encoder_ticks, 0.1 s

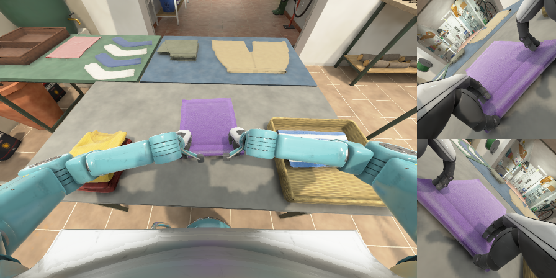R joints 60 38 -81 125 21 -84 76, 434 -102 839, 0 0 -100, 99 14 0, 41, tips 15 19 124, 21 74 126, 4 75 125. L joints 51 32 -73 125 15 -94 75, 424 87 839, 0 0 -100, -100 4 0, 41, tips 15 -19 124, 21 -74 125, 4 -75 125. Torso joints 287. Base. Head 0 56. Camera 147 0 1330, 56 0 -83, 0 -100 0
2732,2483,1123,3465,2288,1093,2911,41,15,19,124,21,74,126,4,75,125,2628,2410,1216,3465,2217,979,2901,41,15,-19,124,21,-74,125,4,-75,125,287,0,0,2048,2049,2686

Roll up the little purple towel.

2691,2484,1092,3483,2157,1104,2951,41,15,18,125,21,74,126,4,75,125,2599,2409,1170,3475,2097,994,2932,41,15,-19,124,21,-75,125,4,-75,126,287,0,0,2048,2050,2685
